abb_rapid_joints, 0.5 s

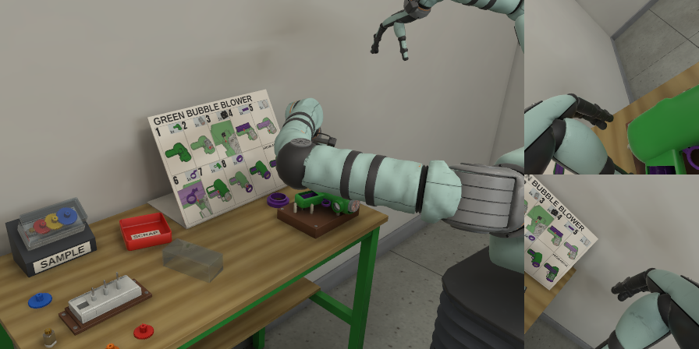R joints 141 52 -91 82 -111 99 -151, 553 -71 430, 0 0 -100, 100 0 0, 81, tips 13 -10 103, 18 89 104, 3 90 105. L joints 88 51 -68 81 115 -66 0, 610 97 123, 0 5 -100, -46 89 4, 78, tips 12 6 104, 18 -85 106, 3 -84 106. Torso joints 189. Base. Camera -264 932 674, 72 -54 -43, -59 -81 2
T_ROB_R: MoveAbsJ [141.1,52.5,-90.5,82.0,-111.4,98.8,-151.1], vmax, fine, tool0;
T_ROB_R: g_MoveTo 80.6;
T_ROB_R: Set_thumb [12.7,-10.4,103.3];
T_ROB_R: Set_index [17.8,89.0,104.3];
T_ROB_R: Set_middle [3.4,89.6,105.3];
T_ROB_L: MoveAbsJ [88.4,51.0,-68.3,80.6,115.3,-66.3,0.2], vmax, fine, tool0;
T_ROB_L: g_MoveTo 78.1;
T_ROB_L: Set_thumb [12.3,6.4,104.4];
T_ROB_L: Set_index [17.5,-84.7,105.7];
T_ROB_L: Set_middle [3.2,-83.9,105.6];
Set_torso [189.3];
Set_base [0.0,0.0,0.0];

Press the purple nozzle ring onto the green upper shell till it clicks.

T_ROB_R: Set_thumb [12.6,-10.3,103.3];
T_ROB_L: MoveAbsJ [91.0,46.9,-74.1,64.9,99.6,-58.5,27.0], vmax, fine, tool0;
T_ROB_L: g_MoveTo 77.7;
T_ROB_L: Set_thumb [12.3,6.3,104.4];
T_ROB_L: Set_index [17.5,-84.6,105.8];
T_ROB_L: Set_middle [3.3,-84.2,105.6];
Set_base [0.0,-0.1,0.0];
